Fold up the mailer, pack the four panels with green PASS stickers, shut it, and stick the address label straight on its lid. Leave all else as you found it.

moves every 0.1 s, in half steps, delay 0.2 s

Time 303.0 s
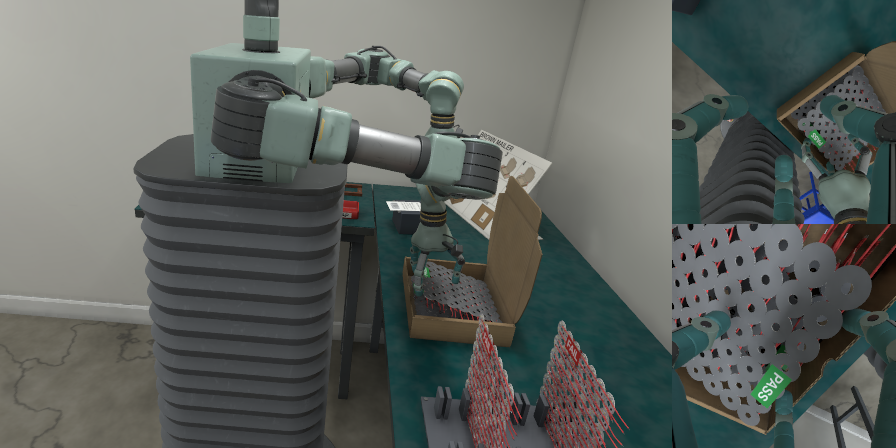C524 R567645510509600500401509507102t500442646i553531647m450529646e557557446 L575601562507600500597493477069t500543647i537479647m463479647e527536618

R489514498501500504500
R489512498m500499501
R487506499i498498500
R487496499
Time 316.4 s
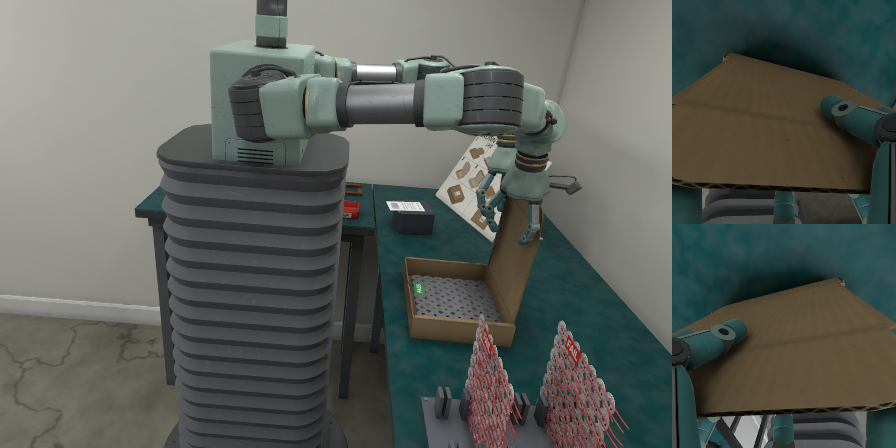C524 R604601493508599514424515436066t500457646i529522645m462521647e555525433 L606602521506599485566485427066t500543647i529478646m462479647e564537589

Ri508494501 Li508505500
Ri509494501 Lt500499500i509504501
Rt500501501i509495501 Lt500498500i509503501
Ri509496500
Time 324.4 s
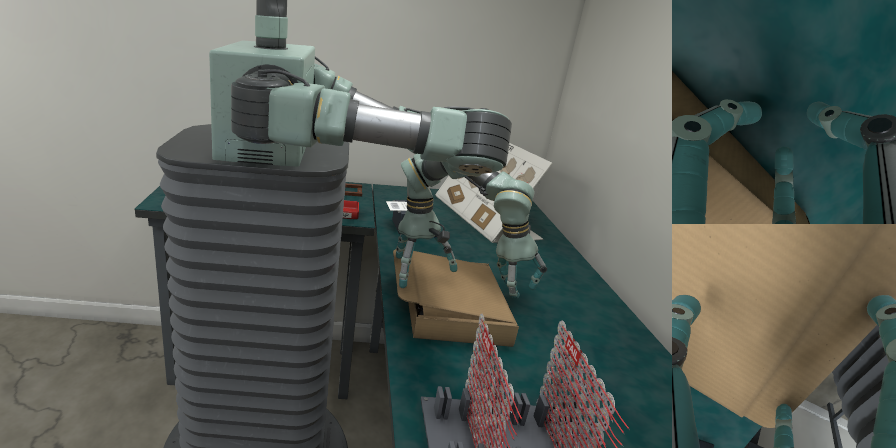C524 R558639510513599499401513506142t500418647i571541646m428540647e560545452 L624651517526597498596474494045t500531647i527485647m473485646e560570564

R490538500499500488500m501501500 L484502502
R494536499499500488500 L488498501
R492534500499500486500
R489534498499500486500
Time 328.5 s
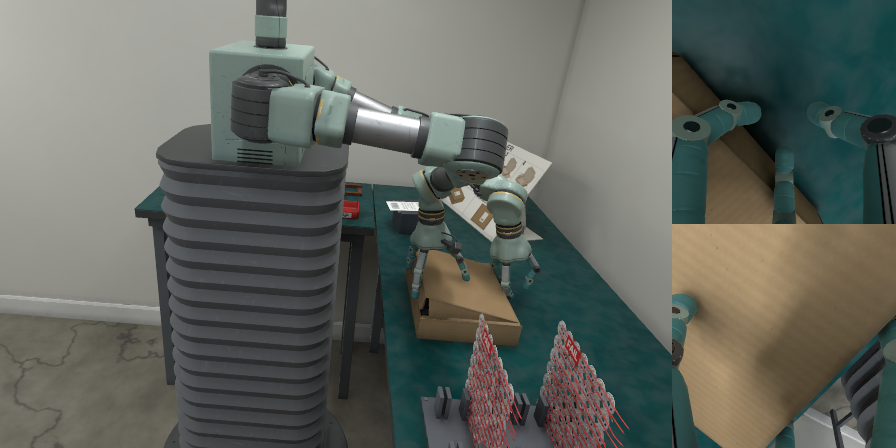C524 R567644510511599499401511505142t500416646i570542647m430543646e560547452 L622652519526596498596474495046t500531647i527484646m473485647e560570568

hold
Rt500508504i501496501m499493501
R500506498500502510500 Lm499490500
R496506499501502514500t500509504i501496501
R491508498501500522500i501496500m498492501 L489502496
R491508498502500533500i501496500 L491502496
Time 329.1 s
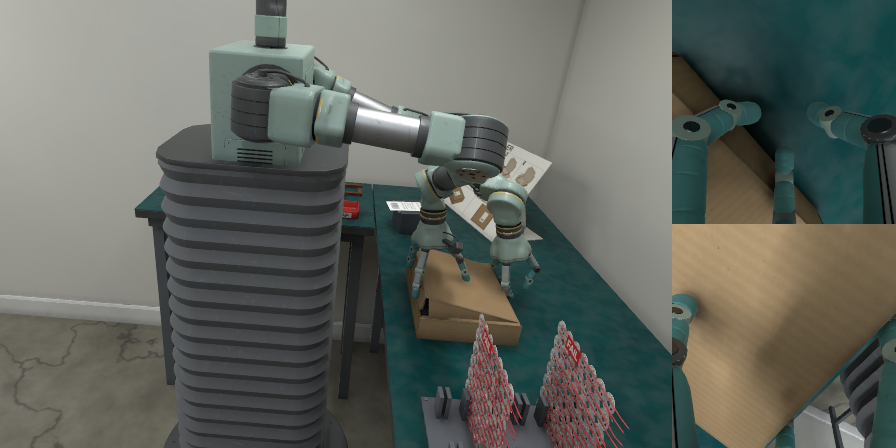C524 R567643510510599499401510506142t500416646i571541647m430542647e560547452 L622652519526596499596474495045t500531647i527484646m474485647e560570567

R495508497501500539500t500511504 L493502497
R503508497501500537500t500514504 L495502497
R512512497501500531500t500516505i500499500 L495502497i500497500m498490500
R519518495501500520500i500501500m500496500 L495502497m498491500
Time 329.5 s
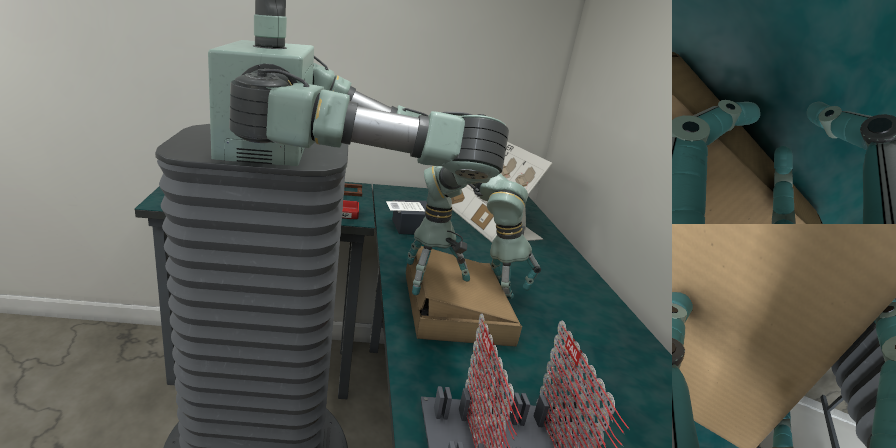C524 R566642510499600500400499506142t500413645i572538647m428539647e560547451 L622652519526596499596474495046t500531647i527483647m474484646e560571567

R523526494500500510500t500516506 L495502497i500499500
R519534495499500502500m500493501 L495502497
R514538497498500499500t500513505m501490502 Li500499501
R507538496498500500500i499493502m502488503 Lm498491501
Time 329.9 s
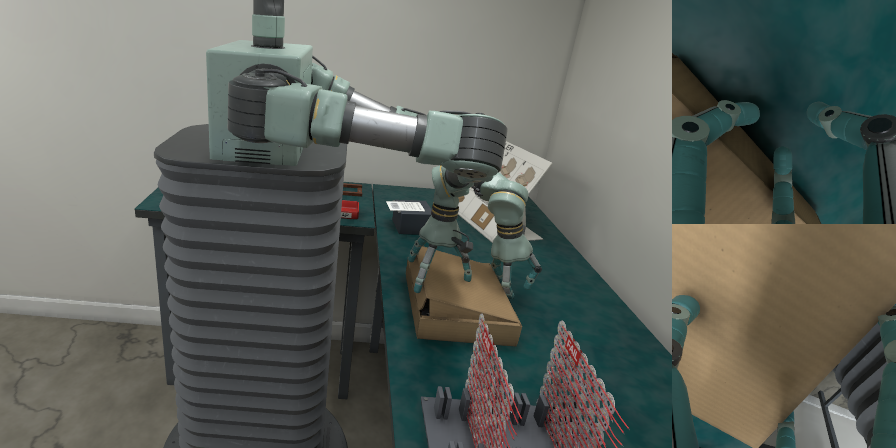C524 R569641510501600500400501506142t500420647i572546645m428547645e560547451 L623652519527596499596473495046t500531647i527483646m474484646e560571566

R505538497499500502500i497491503m504487504 L495504497i500499501
Rt500509504i496489504m505485505 Lm497492501
Rt500508503i495488504m506483505 Li499500500
Ri494487505m507482506 Li499500499
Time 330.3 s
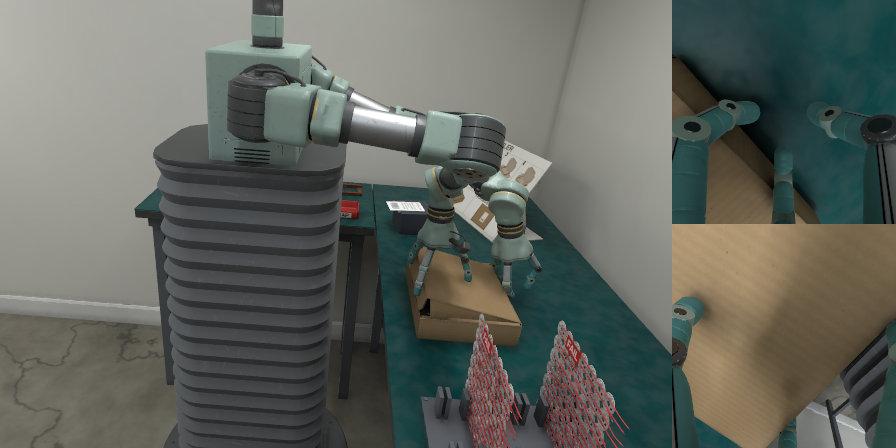C524 R569643510507600500400507506142t500420647i574548644m426549643e560547451 L623652519526596499596474495047t500531647i527483647m473484647e560571565

Rt500508503i493486505m507481506
Ri493484505m508480506
R507530496i492484505m509479506 L491504496
R505526497498500509500i492483505m509478506
R503520495499498504500i491483506m509477507 L489504498500500502500
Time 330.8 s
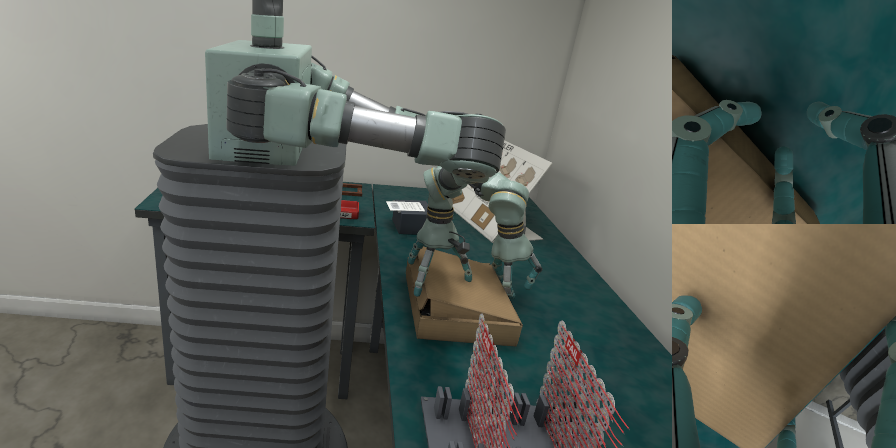C524 R569643510506600500400506506142t500418647i574545644m426547644e560548451 L623652519526596499596473495046t500531647i526484647m473484647e560571565

R499512494498498499500i490483506m510476507 L487504499
R499506494498498490500 L485504499
R501502496496498482500i490483505m512478506
R507500496497500478500i490484505m513479506
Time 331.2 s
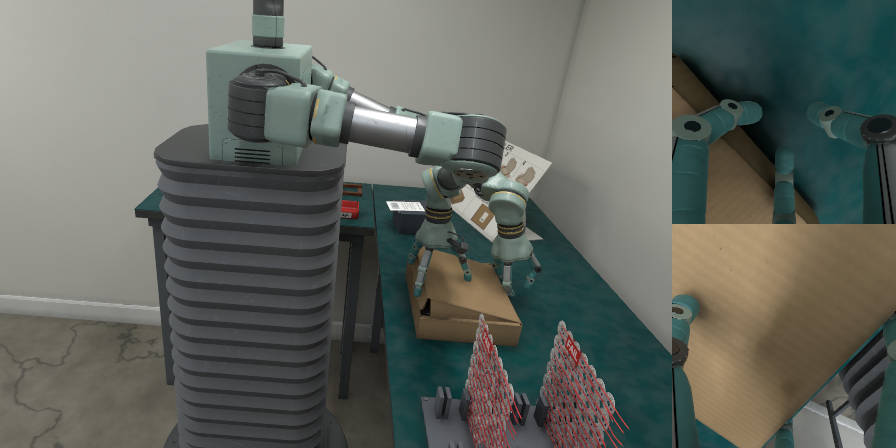C524 R568642510508600500400508505142t500418647i573542646m425542645e560547451 L622652519526597499597474496045t500531647i526485646m473484647e560570566

R514502497497500480500t500506502m514480507 Li501498500
R516500496499502486500t500502500m513482505
Rt500498499i492489504m513483505
Rt500493497i492490504 Li501497501m499491501
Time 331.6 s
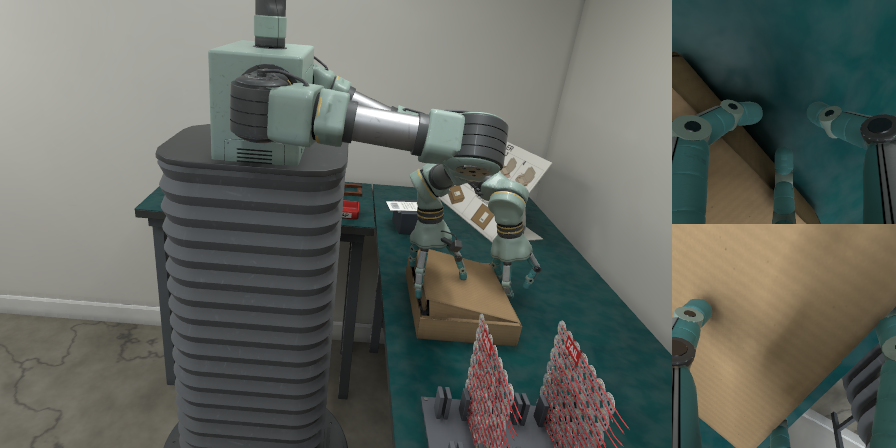C524 R567643510518598499402518504141t500427650i571537647m426536647e560546452 L622652519526597499597474496045t500531647i526486646m473485647e560570566

R516498498499502496500t500492497i492491503m512485504 L487504499500502500500i502496501
Ri492492504
Rt500497499i492493503m513486504 Lm499491500
Ri492494504m513487505
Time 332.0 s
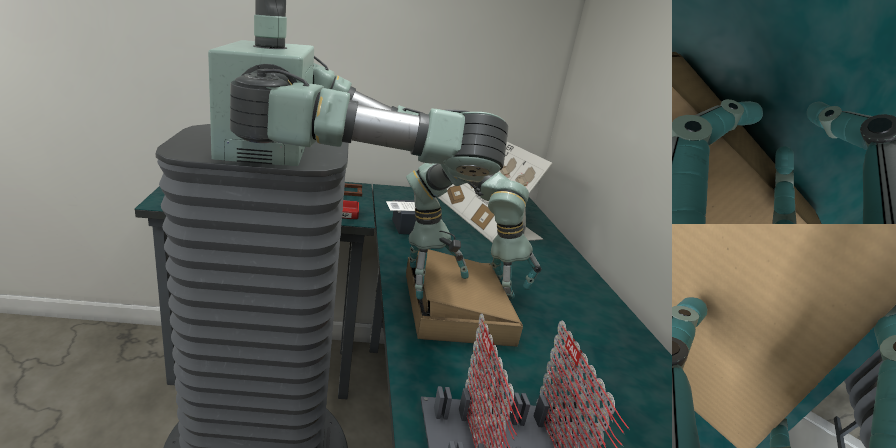C524 R567643510519598499402519503142t500420647i571537647m427535647e560546452 L622652519526597499596474496045t500531647i526486647m472485647e560570567

R514498497500504500500i492494503m513488505e500496502 Lm500490500
R514502497500502508500m513489505 Li502495501
R513504495500502516500i493494503m513490505 L489504498500500500500
R511508495501502520500m513490505
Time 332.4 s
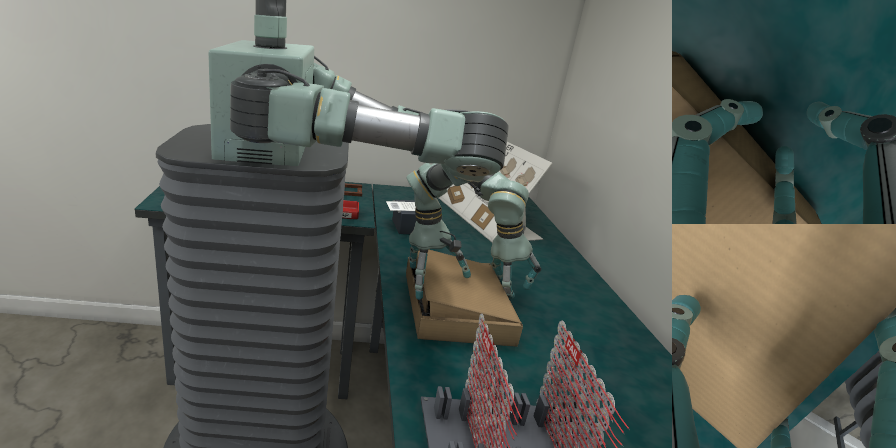C524 R568643510518598499402518503142t500418647i569539648m428537647e560546452 L622652519526597499596474496045t500531647i527486647m473485647e560570567

R509506496500502518500i495494502m513491504
Ri496493502m512491504 Li501495500
Rm511491504
Rt500503502i498494502m508492504
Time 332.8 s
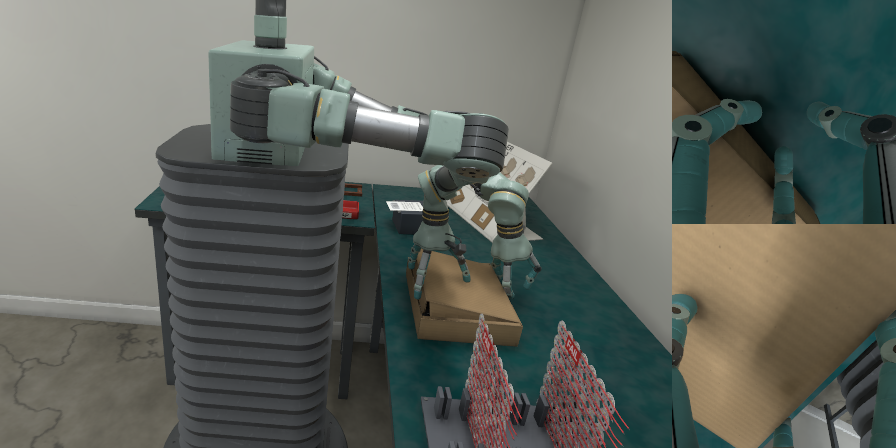C524 R567644510508600500400508503142t500416645i568540648m432538648e560547451 L622652519526596499596474497046t500531647i527485647m473484647e560570567

Rt500504502 Li501494500
Ri499494502m506493503
Ri499494501
Rt500504501m505492502 L489504498
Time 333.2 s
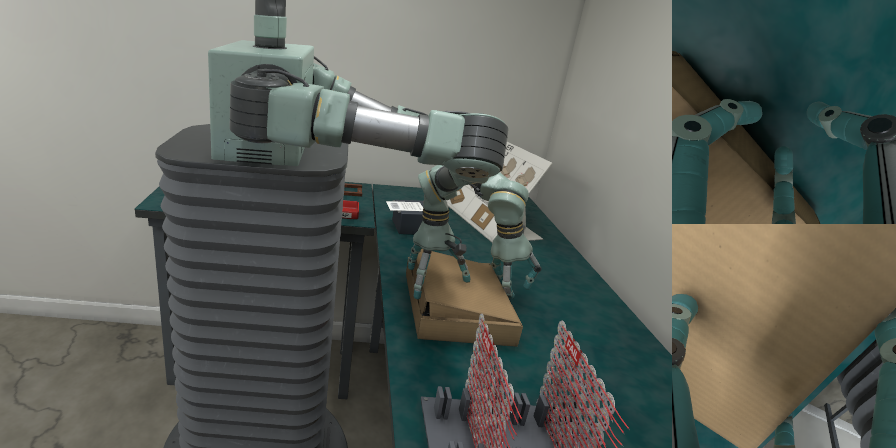C524 R567644510509600500400509504142t500416646i569541648m433540648e560547451 L622652519526596499596474497046t500531647i527485646m473484647e560570567

Ri499493501m504492502
R505504497500502508500i500493501m503492502
R499504496498502511500t500504502m502492502 L492504500m500492500
R497504495498500519500t500505502i501493500m502492501 Li502494501
R495502495499500529500t500506503i501494501m501493501 L494504499
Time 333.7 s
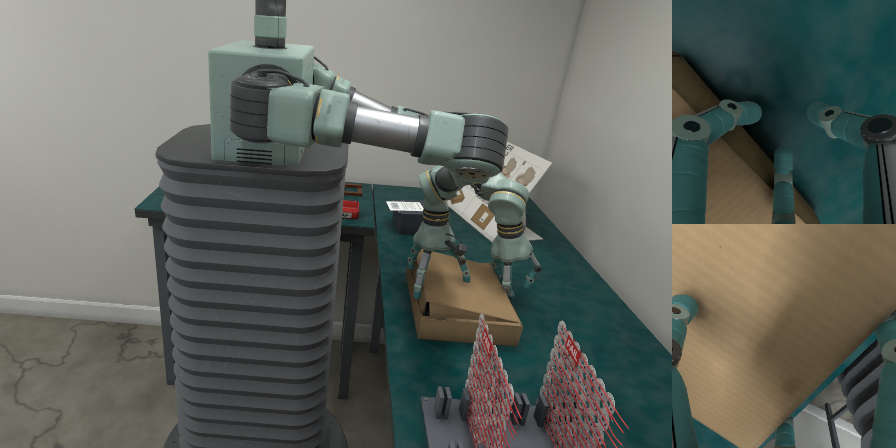C524 R567644510508600500400508504142t500416645i569541647m433540648e560547451 L623652519526597499596474497046t500531647i527485646m473483647e560570566

R497502497500500535500t500507503i502495500m500494500 L496504499m500494500
R501500496500502533500t500508503m498495500 L498504499
R501500496500502525500m497497499 L498504499i501497500m500496500
R499500496500502516500t500508503i501499500m497498499 Li501499500m500498500
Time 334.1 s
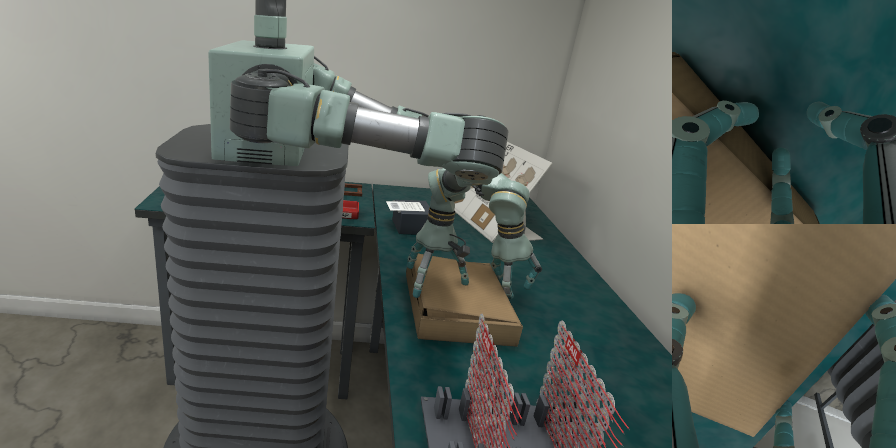C524 R567644510494600500400494504142t500416646i570537647m433537648e560548451 L623652519526597499597474497049t500531647i528481647m473480647e560570566

R494498499i500504500m497505499
Ri500505499m498506499 Li500501500
Li499502499m501500500
Li499502499m500501500
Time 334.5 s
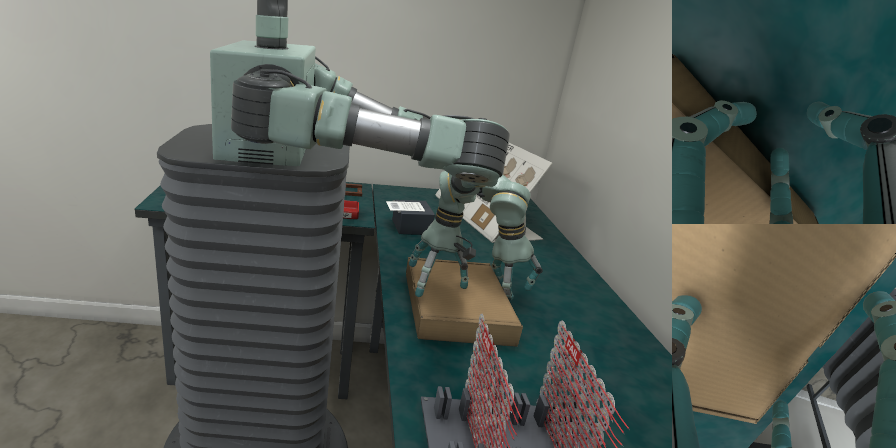C524 R567644510489599500401489504142t500419647i571539647m429539647e560549451 L623652519526597499597474496049t500531647i528481647m473480647e560571566

R500502498i500501500 L496498501i499503500m500501500
R508502498 L498498500i499502500m499502500
R516502498500500500500 L500498500
R524502498501500496500t500503501 L502496500m499502500
R522506499501500487500t500499500 L502496500m500502500
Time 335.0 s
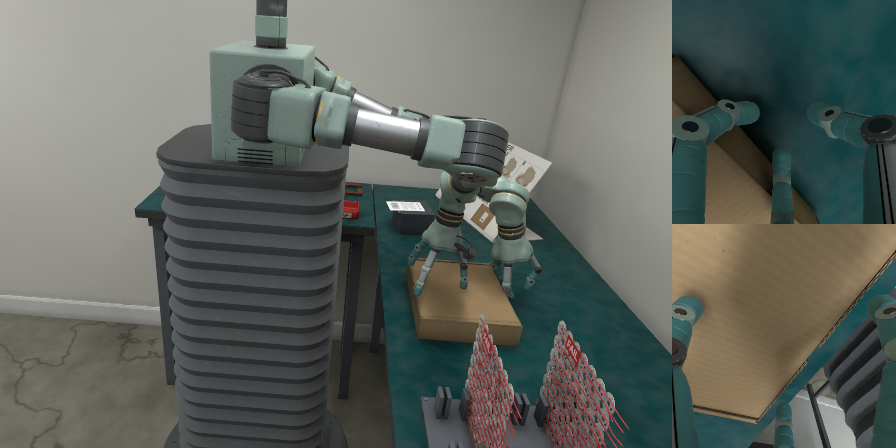C524 R568644510489599500401489504142t500422648i571541647m430540647e560549451 L623653519526597499597474496047t500531647i527484647m473482647e560571566

R514512499500500484500t500497499 L502496500
R504512501500500482500t500496499
R498510500499500486500t500496499 L500496502
R498506500500500492500t500495498
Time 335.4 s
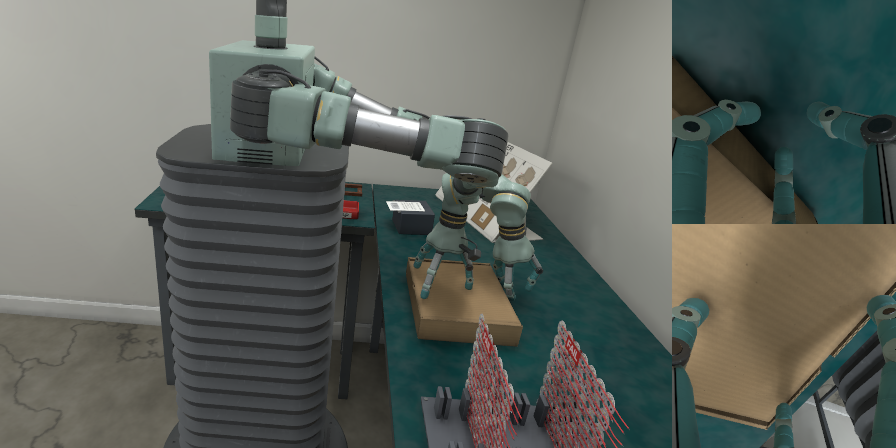C524 R572645509497600500400497504142t500423648i571541647m430540647e560549451 L624653518526597499597474496046t500531647i527484647m473484647e560571565

hold
R498500500
Rt500498499m499501500
hold
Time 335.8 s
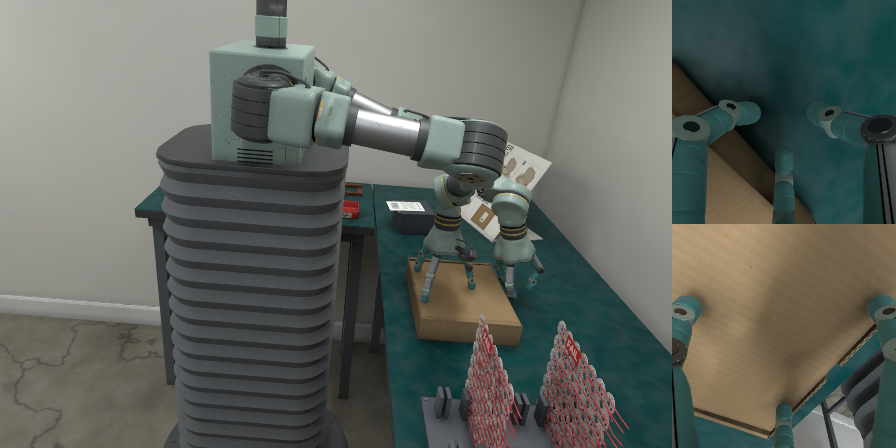C524 R572647509502600500400502504142t500418647i571541647m430540647e560549452 L624653519526597499597474496046t500531647i527484647m473485647e560571564

Rt500501500i499499500m501500500
R498496500t500511501i491495500m509495500 L500490500
R498490499500500498500t500513501i490494500m510494500 L506480501
R498480499499500496500t500512500i490494500m509494500 L512462499
R496468499499500494500t500508499i491495499m509495499 L512442499500502500500
R498458500t500505500i490495500m509495500 L504416501
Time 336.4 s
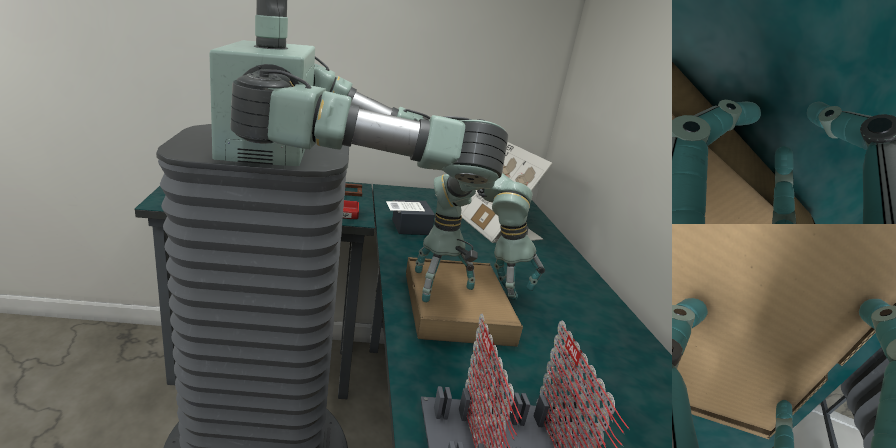C524 R572646509502600500400502504127t500428647i562536647m438536647e560548451 L625651518526597499597474496046t500531647i527484647m473485647e560569564

R498450500499500496500t500505500i490494500m509495500 L493394506
R496442501t500506500i489494500m510494500 L471406534496502499500
R492434500500500498500t500507500i490494500m509495500 L449436570487504499500e497476636
R485430497t500508500i490494500m510494500 L434472604482504500500
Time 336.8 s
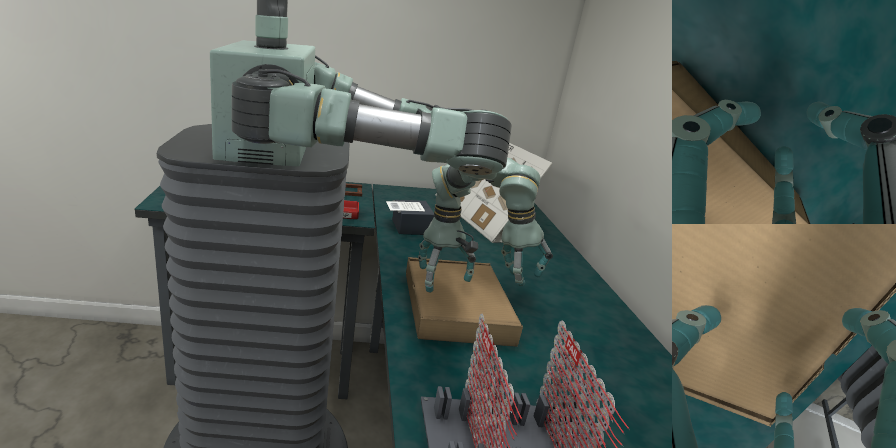C524 R572639509505600499400505504106t500436647i550529647m448530647e560542450 L626637519526597498596474495046t500531647i527484647m473485647e564559571

R479428497t500508500i490494500m510494500e496446484 L432486619477506499500
R472428494t500509500i490494500m510494500e495446487 L434492622477506499500
R469428491t500509500i490494500m510494500e492444485 L436496622477508499500
R468430485t500508500i490494500m511494500 L438496621477508499500
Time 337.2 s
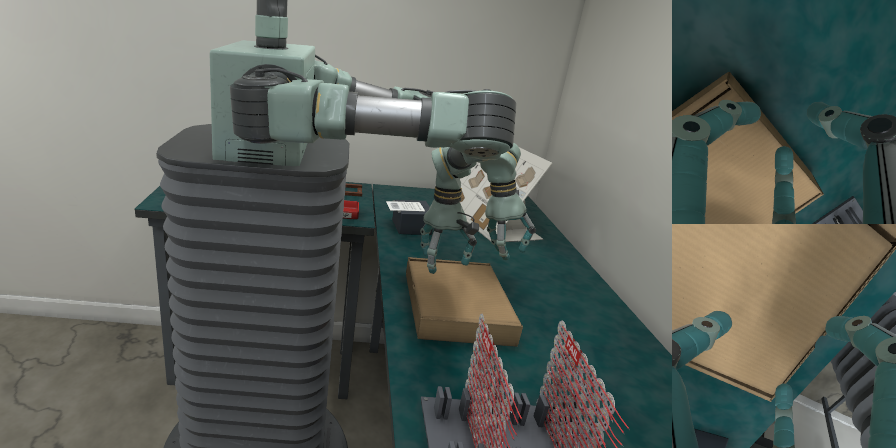C524 R570627509505600499400505504081t500446647i538522647m460523647e559533448 L616631535527596488596472495046t500531647i527484647m473485647e558560602

R468432479t500511500i495497500m505497500 L440498621477508499500
R482448465t500512500i496498500m505497500 L442496621477508497500
R500468449t500512500i498499500m503498500 L442496621477508497500
R517488432t500508498i488493496m513493496 L442496621477506497500
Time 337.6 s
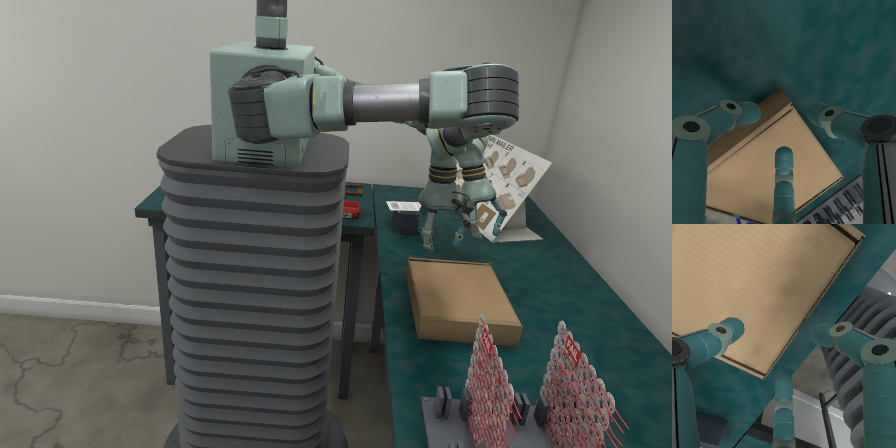C524 R565615507506600499400506504058t500458647i529517647m470517647e557524444 L606631557527593473596471495046t500531647i527484647m473485647e542562628

R524496427t500501500i499499500m502499500 L444496620477506497500
R525498424t500505499i495497498m505497498 L444498620477506497500
R526498426t500502501i505503502m496502502 L444498620477508497500
R524498427m497502501 L443498623479508497500
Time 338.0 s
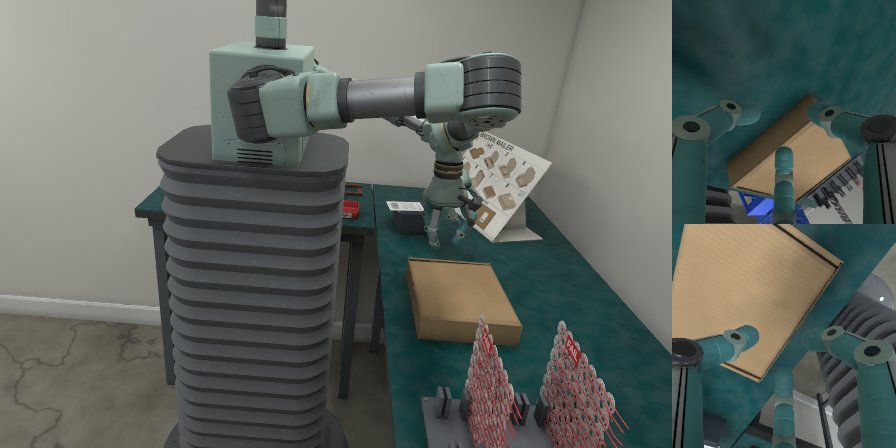C524 R567613496505600499400505504042t500467646i523513645m477513646e554522432 L596630578527587459595469495046t500531647i527484647m473485647e523561645

R524498427 L445498622479508497500
R524498427m498501500 L445498622477506497500
R526498426 L444500620476506495500
R523512433503500497500 L445498616476506495500
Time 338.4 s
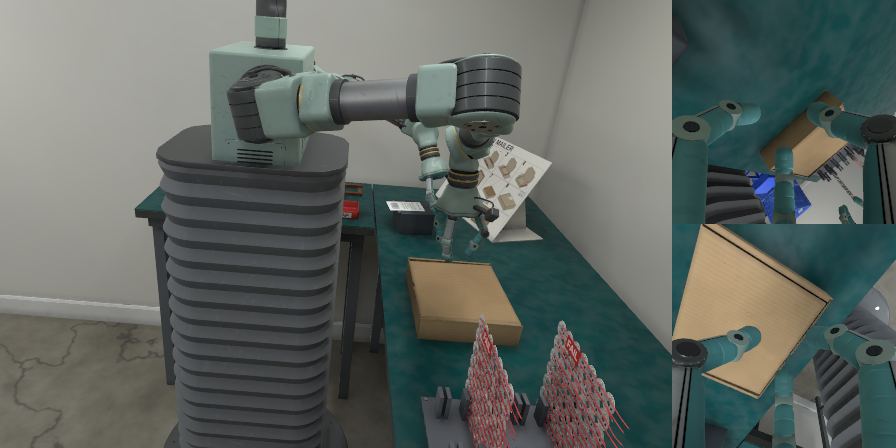C524 R572613483505600499400505504045t500469647i527515647m474515647e549522422 L587630600526581447594466495046t500531647i527484647m473485647e507558654

R518532444506500492500e483524461 L448498611478508495500
R511550460507500488500 L453496606478506495500
R506558472507500488500 L456496601480506494500
R502550483507500488500 L455498597482506494500
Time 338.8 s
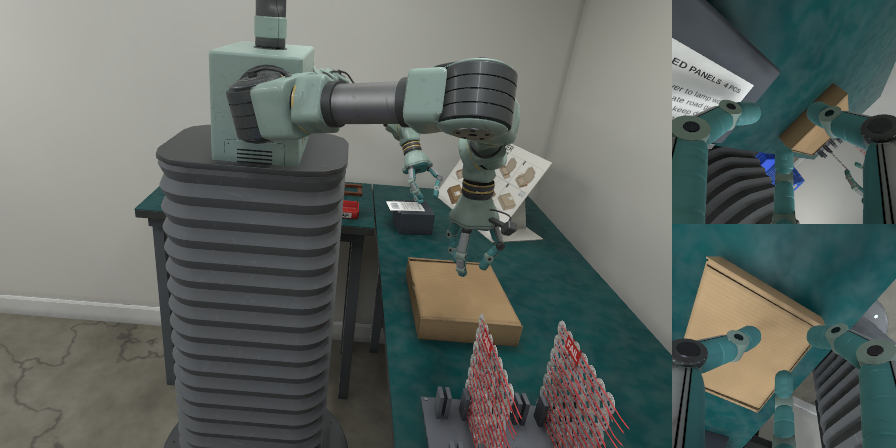C524 R576616472507600502400507504046t500469647i527515647m473515647e545525414 L578630621526572435593464497046t500531647i527484647m473485647e499557657

R498538490506500492500 L457500595483506496500
R499518494 L465498570487504497500
L480498538
hold
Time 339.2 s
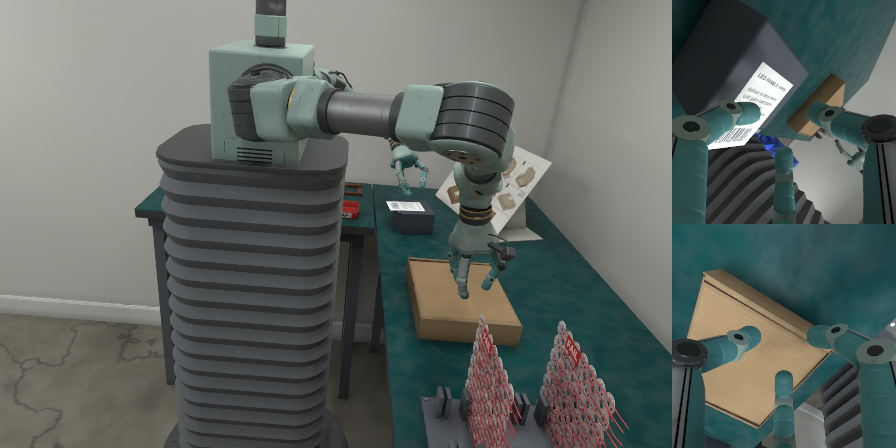C524 R577625470514599506401513504046t500469647i527515647m473515647e544531410 L571630638526563427592461499046t500531647i527484647m473485647e499559657

hold
hold
L497496497
hold
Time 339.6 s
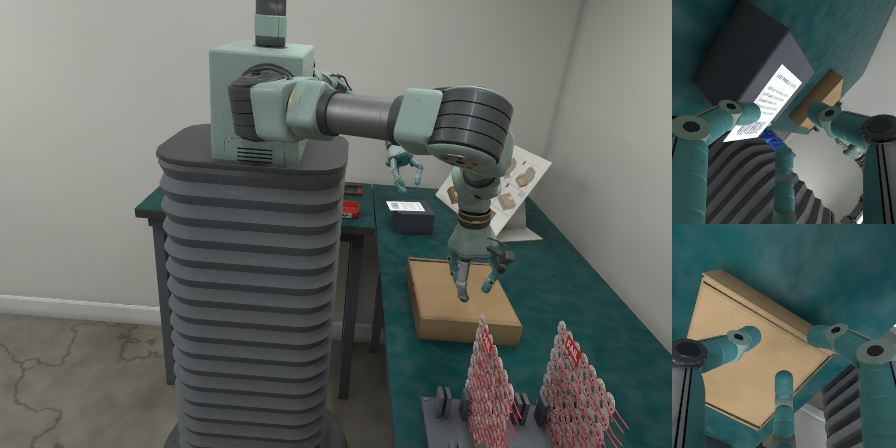C524 R577625469514599506401514505046t500469647i527515647m473515647e544531410 L570630641526561425592461499046t500531647i527484647m473485647e499560657

L497498497
R497498497
L497498495
hold
L497496497
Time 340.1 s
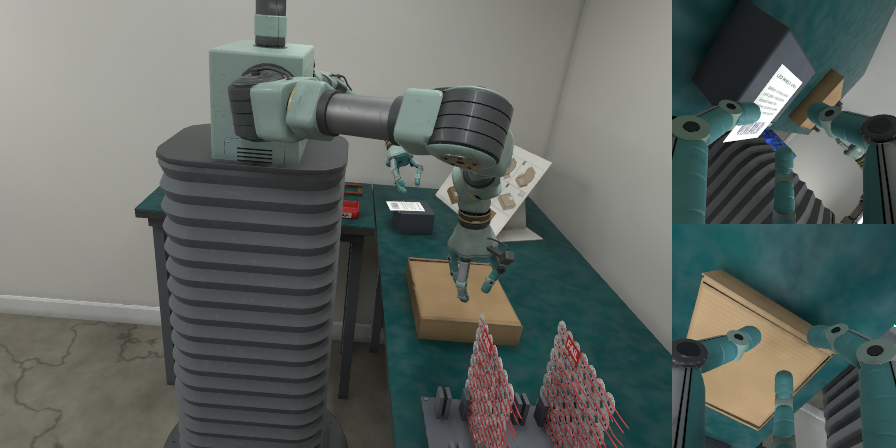C524 R577625469514599506401513505046t500469647i527515647m473515647e544531410 L570631641525562425592461499046t500531647i527484647m473485647e499560657

hold
hold
B494500499
B480500498
B464501497
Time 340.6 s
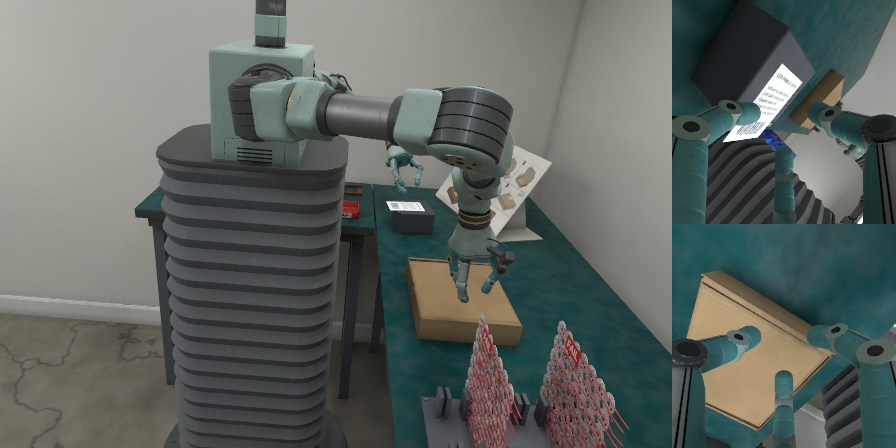C524 R577625469514599506401513505046t500469647i527515647m473515647e543531410 L569631641525562425592461499046t500531647i527484647m473485647e498560657

B454501497
B455501497
B466500497
R506504499
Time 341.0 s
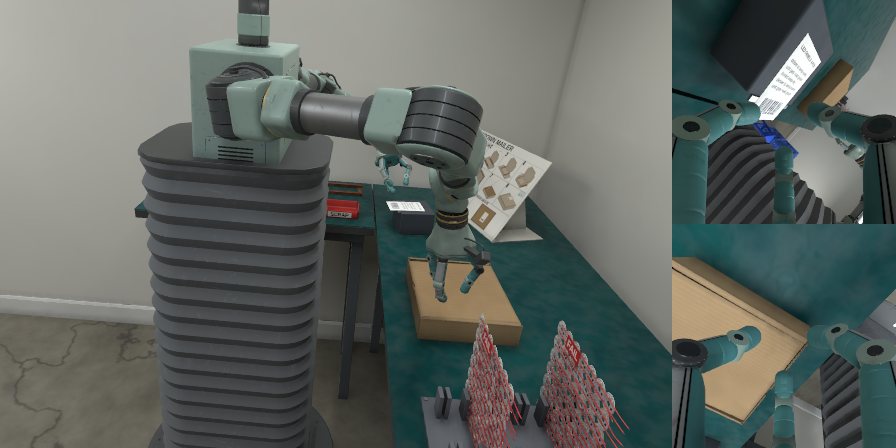C524 R559625469514599506401514505046t500469647i527515647m473515647e526531410 L554630641525562425592460498046t500531647i527484647m473485647e483559658

hold
R522512497500500502500
hold
R494494499
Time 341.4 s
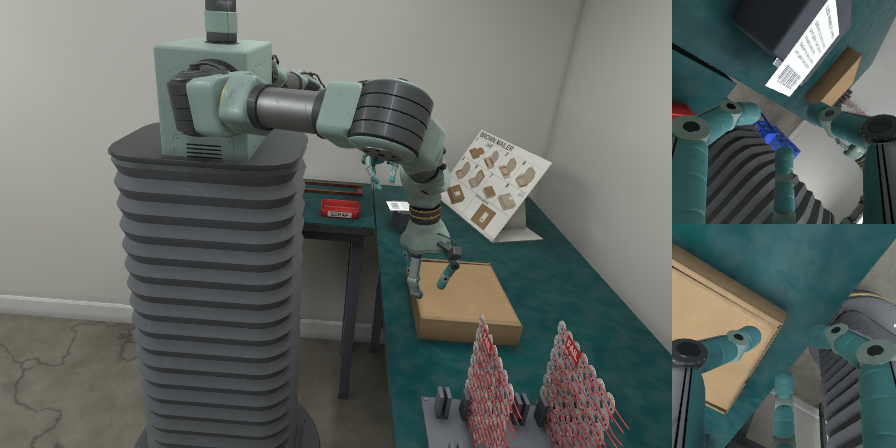C524 R557626469514599506401513506046t500469647i527515647m473515647e523532411 L552631640525562425592461498046t500531647i527484647m473485647e482561657

hold
hold
R493496497
hold
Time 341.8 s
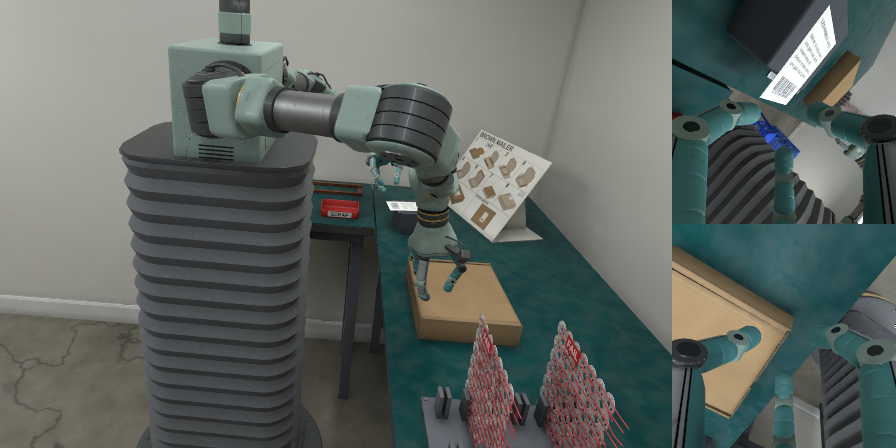C524 R556625469515599506401514506046t500469647i527515647m473515647e523531410 L550630641525562425592460498046t500531647i527484647m473485647e480559658

hold
hold
hold
L493504497t500495500i496503500m504502500
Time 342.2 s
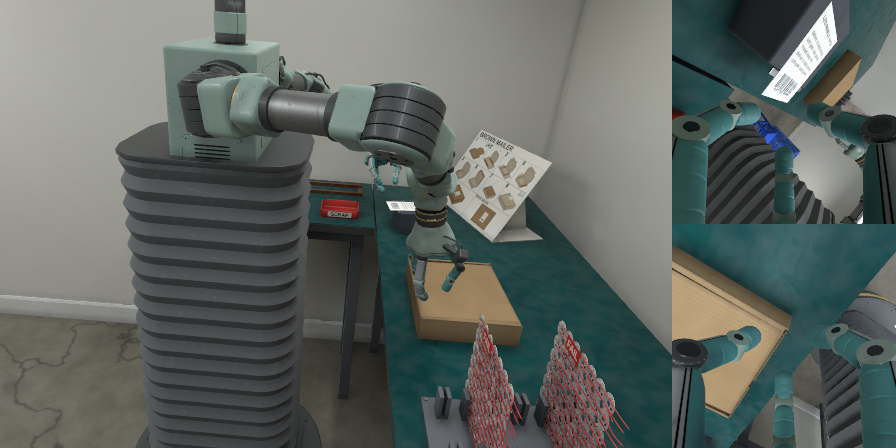C524 R557626469514599506401514506046t500469647i527515647m473515647e523531410 L552631641524562425592461498046t500531647i527484647m473485647e481560657

L493518497
L495540495500498500500t500495500i496503500m505502500
L495552489t500497499i496502499m504502499
L499548478t500491496i489507495m512507495
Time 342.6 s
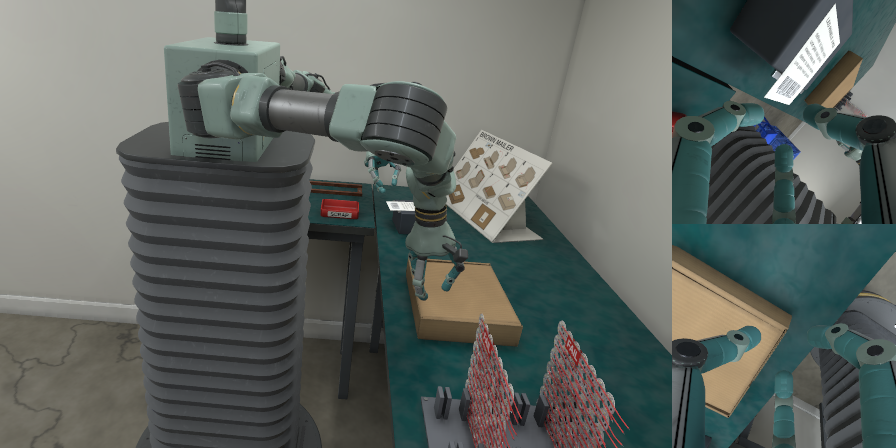C524 R556625469515599506401514506046t500469647i527515647m473515647e522531410 L551634641525561425592461498037t500526647i523487647m477486647e482562657

L504530464t500497499i496502499m504502499
L510512456t500502501i502499501m498499501
L515502451i505497503
L519498450
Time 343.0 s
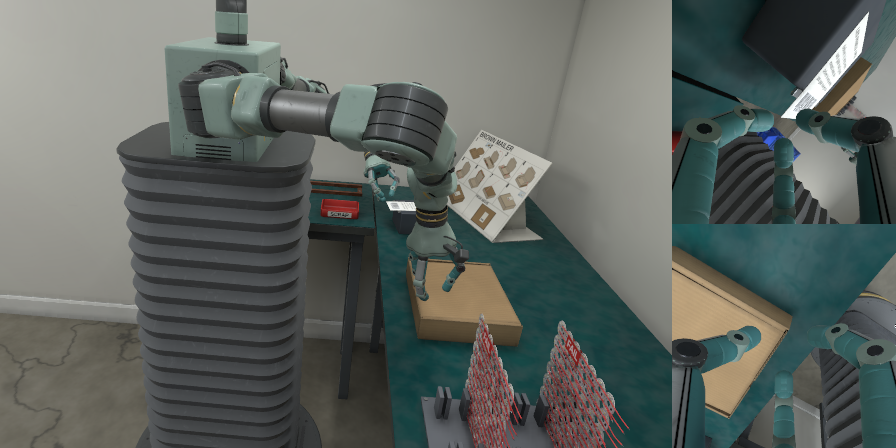C524 R557625469514599506401514506046t500469647i527515647m473515647e523531410 L552641636525561425592461499026t500522645i518490645m482490645e483566655

L520498454
R500498498 L517498461
L514498472
L506496482
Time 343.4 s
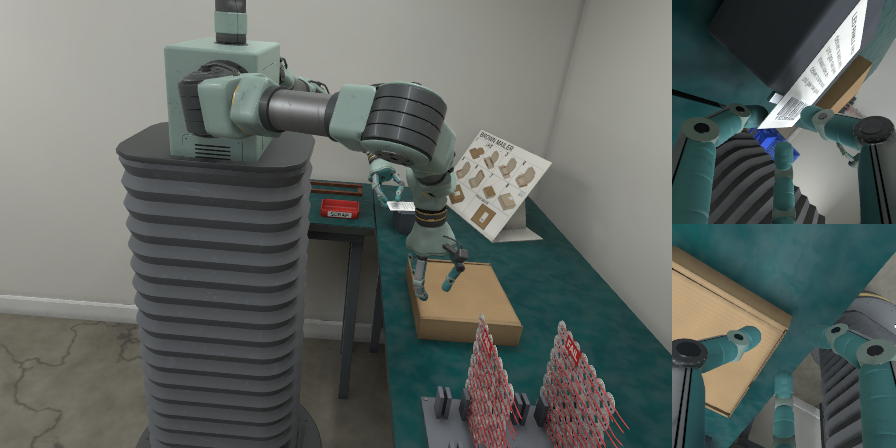C524 R556625469514599506401514506046t500469647i527515647m473515647e523531410 L555641628525562425592461499033t500525646i521488647m479488646e484566655

hold
hold
hold
hold
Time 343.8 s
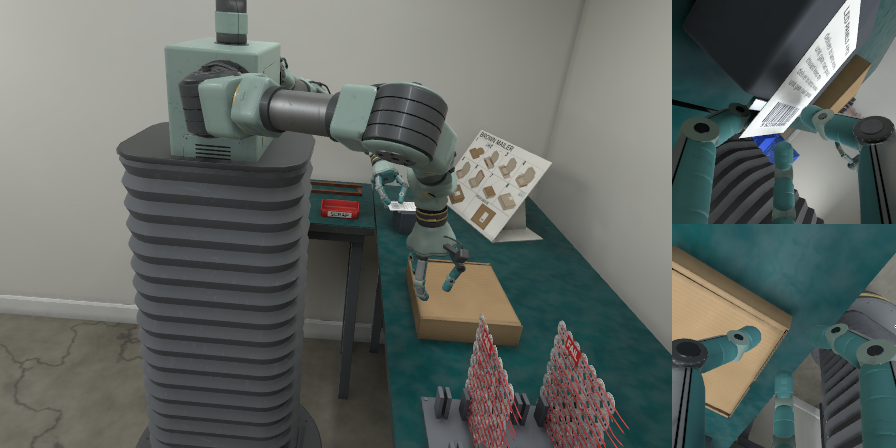C524 R557625469514599506401514506046t500469647i527515647m473515647e523531410 L556641626525562425592461499033t500525646i521488647m479488646e484566655

L498498499t500497500i496502500m503502500
L498498499500498498500t500496500i495503500
L498500499t500496500m504502500
Lt500496500i495503499m504502500
L498498500t500496501i495503500m504502501
L498498500t500496500m504502500
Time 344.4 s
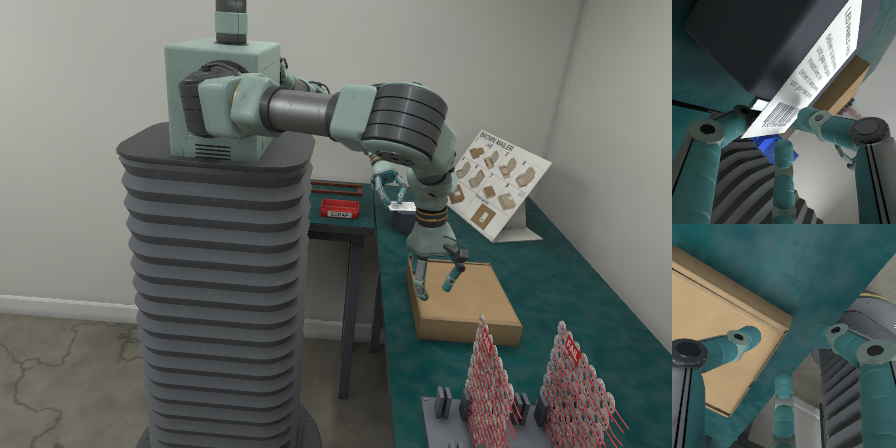C524 R557625469514599506401514506046t500469647i527515647m473515647e523531410 L556642626526561425592460500024t500521646i517490647m482489646e484567655

L498500500t500495500i496502500m504503500
Lt500495500i495503500m505503500
L496500499t500495500i495503500m504503500
Lt500495500i495503500m500500499
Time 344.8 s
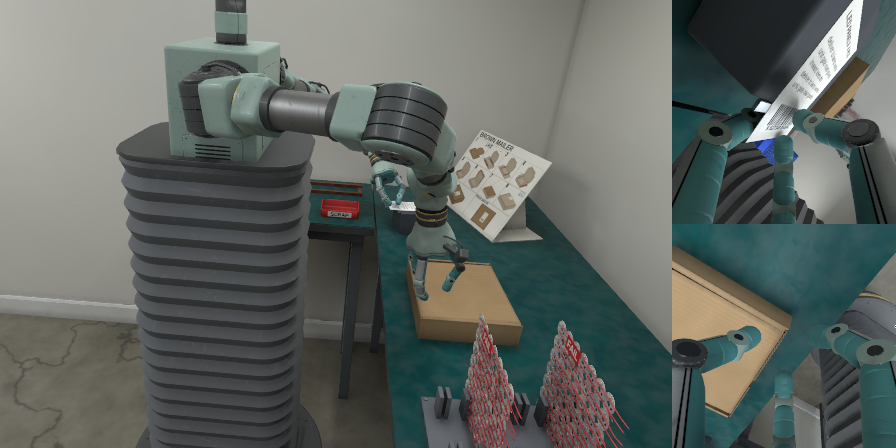C524 R557625469514599506401514506046t500469647i527515647m473515647e523531410 L557642627526561425592460500014t500515647i512493647m486492647e484567654

Lt500495500i498501499m499499499
Lt500494500
Lt500493499
Lt500497499i495503498m501500500
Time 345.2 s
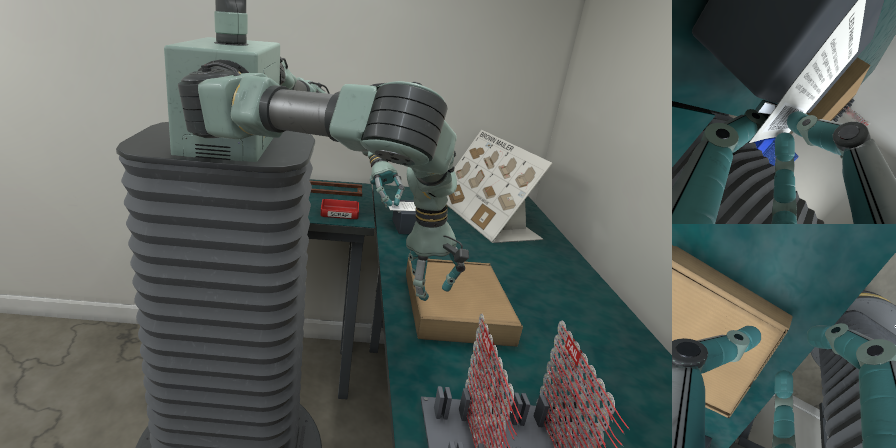C524 R557625469514599506401514506046t500469647i527515647m473515647e523531410 L556642627527561425592460500010t500511648i511494648m487493646e484567654

Lt500495497i491506496m505503498
Lt500492495i486508493m509505496
R504498499 L495494497t500490494i485509491m510506494
R510498500 L493484497502500501500i486508492
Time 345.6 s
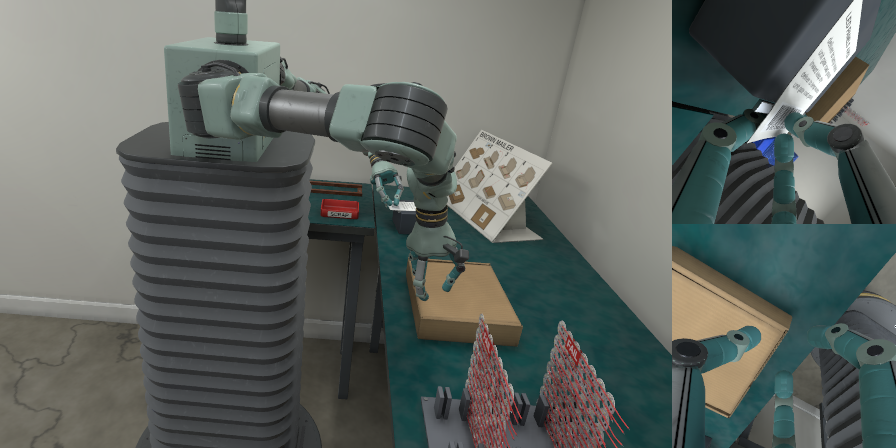C524 R557625469514599506401514506046t500469647i527515647m473515647e523531410 L556642627527561425591460500007t500509647i511494648m489494646e484567654

R515498501 L489470498i486508492m507502497
R515496503 L488454501i489506493
R517496502 L488436501t500494497i492505495m504501498
R519496502498500500500 L490422502t500495498i494504496m503500499
